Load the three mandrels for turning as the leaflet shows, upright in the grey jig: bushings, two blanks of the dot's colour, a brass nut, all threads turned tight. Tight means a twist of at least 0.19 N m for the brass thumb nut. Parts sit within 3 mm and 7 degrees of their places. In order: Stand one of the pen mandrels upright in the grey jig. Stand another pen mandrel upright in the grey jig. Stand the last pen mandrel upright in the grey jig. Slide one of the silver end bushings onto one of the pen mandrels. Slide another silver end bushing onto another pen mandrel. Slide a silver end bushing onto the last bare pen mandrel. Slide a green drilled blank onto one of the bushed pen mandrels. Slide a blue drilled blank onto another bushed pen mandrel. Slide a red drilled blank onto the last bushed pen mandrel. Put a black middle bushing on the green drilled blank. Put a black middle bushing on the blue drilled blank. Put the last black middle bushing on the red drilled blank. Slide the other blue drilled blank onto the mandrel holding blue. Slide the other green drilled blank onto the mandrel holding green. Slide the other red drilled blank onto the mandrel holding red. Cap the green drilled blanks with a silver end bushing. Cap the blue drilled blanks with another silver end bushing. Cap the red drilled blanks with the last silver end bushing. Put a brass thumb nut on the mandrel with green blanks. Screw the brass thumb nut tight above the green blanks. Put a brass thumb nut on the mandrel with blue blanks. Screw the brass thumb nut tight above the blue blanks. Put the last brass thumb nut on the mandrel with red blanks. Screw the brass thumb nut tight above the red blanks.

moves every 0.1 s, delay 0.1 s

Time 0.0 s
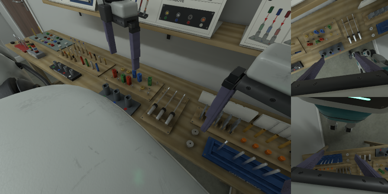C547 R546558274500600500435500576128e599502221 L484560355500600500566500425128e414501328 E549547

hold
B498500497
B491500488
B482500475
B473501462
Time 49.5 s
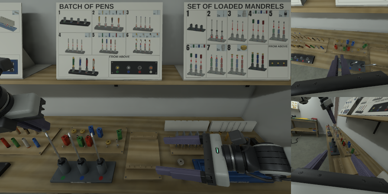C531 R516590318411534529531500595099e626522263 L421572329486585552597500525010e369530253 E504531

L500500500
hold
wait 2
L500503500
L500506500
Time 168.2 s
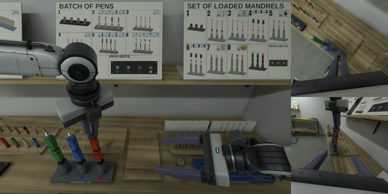C531 R516590318411534529531500595099e626522263 L459580327481596520571500570010e403504286 E504531

hold
hold
hold
L500494500
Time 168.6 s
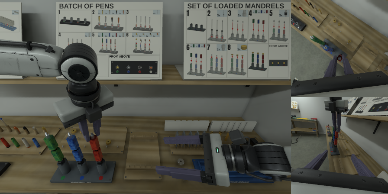C531 R516590318411534529531500595099e626522263 L459580327481596520571500570022e403504286 E504531

L500484500
L498483503500502500513
L494493508501505501500
L487507518502508501500e492505497
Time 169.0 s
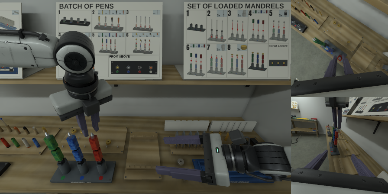C531 R516590318411534529531500595099e625522263 L458575328481596520572500569022e403503285 E504531

L479518530502512501500e486512497
L473524537503515501500
L470526540504516501500
L468527541504516501500
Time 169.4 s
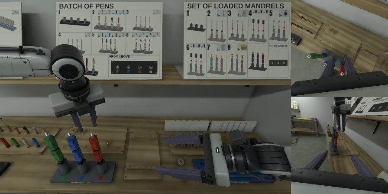C531 R516590318411534529531500595099e626522263 L449583341484595527584499553035e397508283 E504531

L468526542504516502500
L467527541505516502500e488519497
L468527541505516501500e489517496
L468527540505516501500
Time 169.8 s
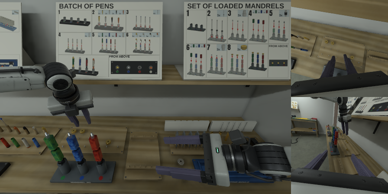C531 R516590318411534529531500595099e626522263 L435595359490593535595498532035e391517282 E504531

L468528540505516502500
L470528537505514502500
L474527531504512501500
L481525523504510501500
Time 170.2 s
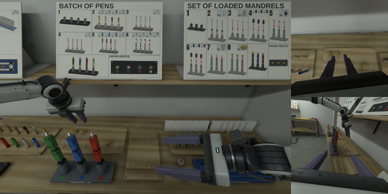C531 R516590318411534530531500595099e626522263 L421607375497591542600499510035e389526283 E504531

L488521515503508501500
L494514509503505500500
L499506504502502500500
hold
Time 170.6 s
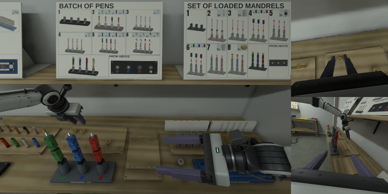C531 R516590318411534529531500595099e626522263 L417615381500589545600500500035e389532284 E504531

hold
L500500500500500500500
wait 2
L500511500e502502502
L500522500e504505504
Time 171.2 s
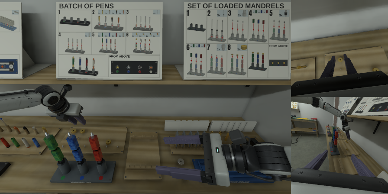C531 R516590318411534529531500595099e626522263 L417615381500589546600500499035e389532284 E504531

L500525500
L500523500
L500519500
L500516500500500500478
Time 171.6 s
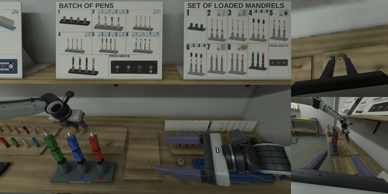C531 R516589318411534529531500595099e626522263 L417625381500589545600500499035e391535286 E504531

L501509499
hold
hold
hold
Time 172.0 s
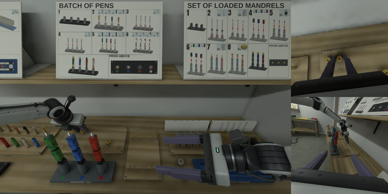C531 R516589318411534529531500595099e626522263 L417629381500589545600500499025e391537287 E504531

hold
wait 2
L499487500
L498474497
L495463488e485480483
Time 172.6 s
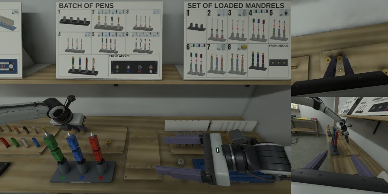C531 R516589318411534529531500595099e626522263 L417627381500589545600500499023e391537286 E504531

L493457478
L494455470
L497455465
L501456463
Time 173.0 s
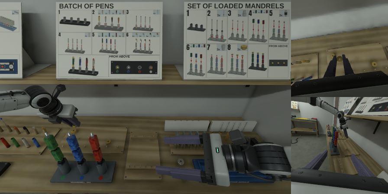C531 R516590318411534529531500595099e626522263 L414612374500589546600500499023e382529277 E504531

L505458462
L507459461e486493472
L509460460
L511461458
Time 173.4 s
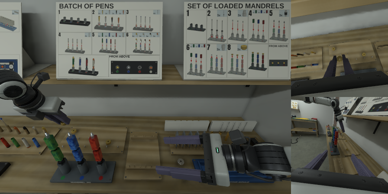C531 R516590318411534529531500595099e626522263 L416591356500589546600500499023e374526263 E504531

L511463458
L510468460
L509475463
L506485470
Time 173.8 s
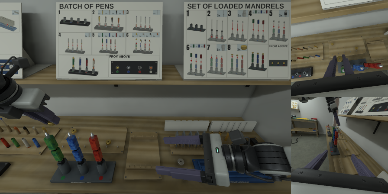C531 R516590318411534529531500595099e626522263 L420576341500589546600500499023e370527253 E504531

L503494477
L501500487
hold
hold
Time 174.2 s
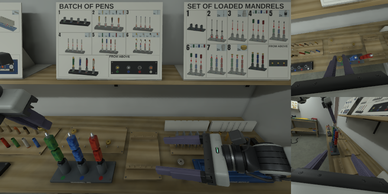C531 R516590318411534529531500595099e626522263 L422571329500589546600500499023e368529248 E504531

hold
hold
L500504500
L500508500
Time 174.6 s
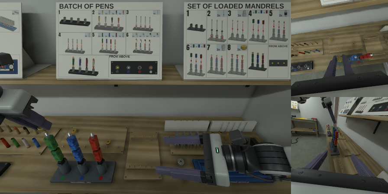C531 R516590318411534529531500595099e626522263 L422571328500589545600500499023e368529248 E504531

L500510500
L500509500
L500505500
hold
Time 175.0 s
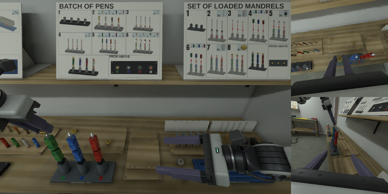C531 R516590318411534529531500595099e626522263 L422575328500589545600500499023e368530248 E504531

hold
L500501500
L500503500500500500511
hold
hold
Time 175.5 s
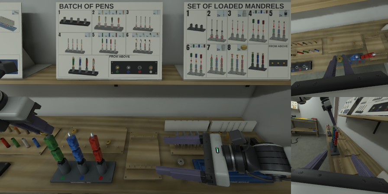C531 R516590318411534529531500595099e626522263 L422576328500589545600500499023e368531248 E504531

hold
hold
hold
hold
L500501500496499500500
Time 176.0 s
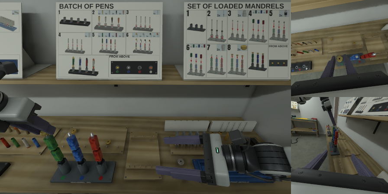C531 R516590318411534529531500595099e626522263 L422576328500589545600500499034e368531248 E504531

L500502500492498500500
L500502500488497500500e508481517
L500502499484495499500
L500502499482495499500
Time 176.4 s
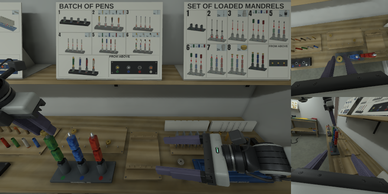C531 R516590318411534529531500595099e626522263 L422577328499594535600500502034e370526252 E504531

L500504498483496499500
L500503498485496499500
L500502498488496499500
L500501499491497500500
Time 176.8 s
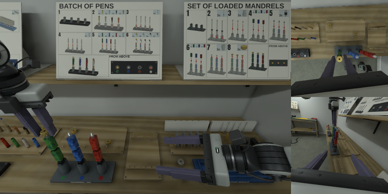C531 R516590318411534529531500595099e626522263 L422578327500600508600500510034e376519262 E504531

L500500499494498500477
L500500499497499499500
hold
L500500500500500500500
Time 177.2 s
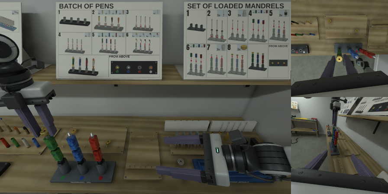C531 R516590318411534529531500595099e626522263 L422578327501600500599499512030e378518266 E504531

hold
hold
L500500500500504500500
L499501500500524500500
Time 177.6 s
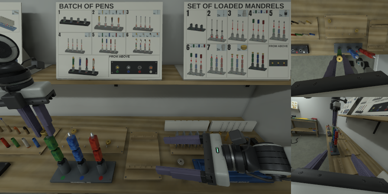C531 R516590318411534529531500595099e626522263 L422578327500600500599500512024e378518266 E504531

L499501500500545500500
L500501500500554501500e500501501
L500501500500555501500
L500501500500556500500
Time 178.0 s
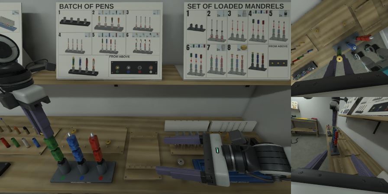C531 R516590318411534529531500595099e626523263 L422578327500600500586500448024e378519267 E504531

L499501500500556500500e500502500
L500501500501556500500
L500501500501556500500
L500501501500556500500e500503502
